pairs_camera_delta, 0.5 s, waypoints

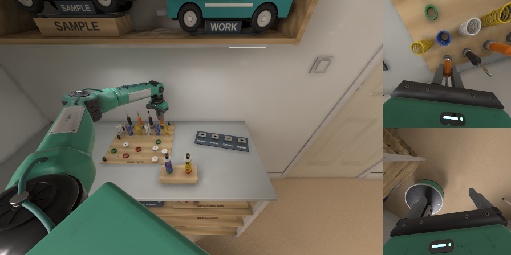R 552 380 345, 0 75 66, 86 34 -38, 110. L -198 -61 926, 0 75 66, -86 -33 38, 19. Base. Head 31 41. Camera 659, 0 -75 -66

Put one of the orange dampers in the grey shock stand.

R: position x=+0 y=+0 z=+0 rotation rx=+0.1 ry=+0.0 rz=+0.0 | L: position x=+2 y=-48 z=-43 rotation rx=+0.0 ry=-0.6 rz=-0.5 grip=-19 | base forward=+0 left=+0 turn_left=+0.0 | head pan=-0.2 tilt=+0.0
